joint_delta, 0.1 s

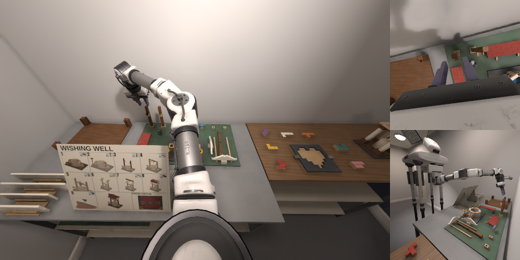R joints -2 102 -95 52 -93 82 -125, 901 323 220, 34 0 -94, 0 -100 0, 36. Torso joints 667. Base. Camera 252 2 642, 72 2 -70, 3 -100 0

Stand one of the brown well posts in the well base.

R496493500487499492491500 B500500500
